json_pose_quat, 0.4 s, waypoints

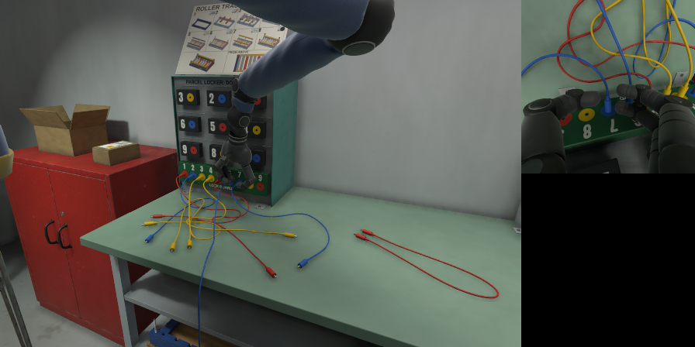R 845 -98 89, 21 21 -96, 9 97 23, 23, tips 0 -23 158, 15 21 160, -15 22 160. Base. Camera -42 -608 464, 86 40 -31, 42 -91 1
{"arm": {"position": [0.845, -0.098, 0.089], "rotation": [0.098, 0.055, 0.988, 0.110], "gripper": 0.023, "thumb": [0.000, -0.023, 0.158], "index": [0.015, 0.021, 0.160], "middle": [-0.015, 0.022, 0.160]}, "base": [0.000, 0.000, 0.000]}

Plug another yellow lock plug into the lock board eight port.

{"arm": {"position": [0.809, -0.097, 0.102], "rotation": [0.102, -0.089, 0.987, 0.085], "gripper": 0.022, "middle": [-0.015, 0.023, 0.161]}}
